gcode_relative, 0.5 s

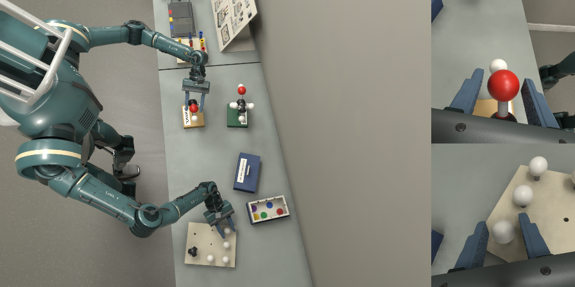R 573 -436 41, 33 -74 -59, -91 -40 0, 40. L 488 72 167, -18 -75 -64, -97 24 0, 50. Base. Camera 430 -539 1292, 11 36 -93, 99 -13 6

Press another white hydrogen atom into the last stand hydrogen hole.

T1 G91 G1 X0.0 Y0.0 Z-0.3 A0.0 B0.0 C0.0 S24.1
T2 G91 G1 X0.1 Y-0.1 Z-0.5 A0.0 B0.0 C-0.5 S0.0
